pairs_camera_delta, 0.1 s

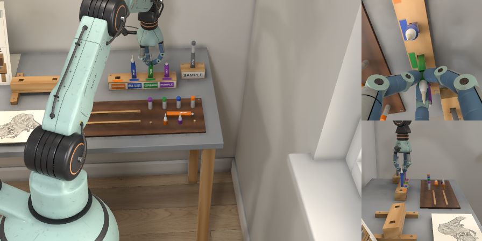R -109 -213 1787, -2 72 70, 62 -54 57, 7, tips 0 -10 145, 11 5 145, -11 7 145. Base. Camera 2015, 1 -71 -70

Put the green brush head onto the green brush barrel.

position x=+0 y=+1 z=+1 rotation rx=-0.4 ry=+21.0 rz=+20.7 grip=+2 thumb thumb_x=+0 thumb_y=+18 thumb_z=-11 index index_x=-25 index_y=-10 index_z=-17 middle middle_x=+23 middle_y=-17 middle_z=-17 | base forward=+0 left=+0 turn_left=+0.0
